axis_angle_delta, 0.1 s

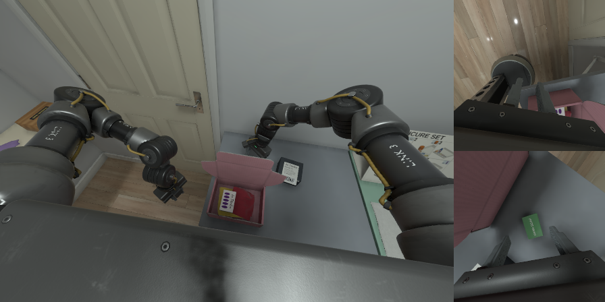R 535 -66 114, -15 15 -98, 73 68 -1, 80. L 295 246 145, 0 0 -100, 86 -50 0, 28. Base. Head 8 56. Camera 121 10 783, 55 8 -83, 14 -99 0

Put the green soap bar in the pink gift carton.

right position: 0.1 -0.1 -2.3; rotation: 0.02 -0.10 0.99 4.3
left position: 0.0 0.0 0.0
head: -0.1 0.0
